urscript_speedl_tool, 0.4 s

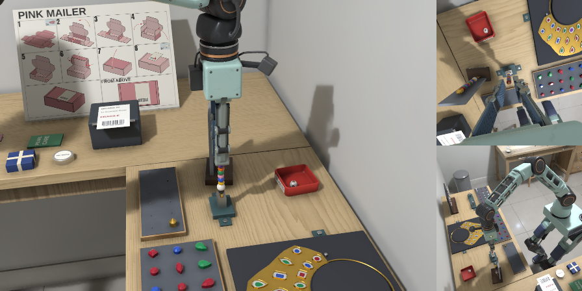R -5 452 721, -1 100 -1, 16 -1 -99, 24. Base. Camera 594, -1 52 85, 100 2 0

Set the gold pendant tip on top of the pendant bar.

speedl(in_tool([-0.024, 0.011, -0.068, 0.00, 0.00, 0.00]), a=5)
rq_move(211)
set_base([0.000, 0.000, 0.000])
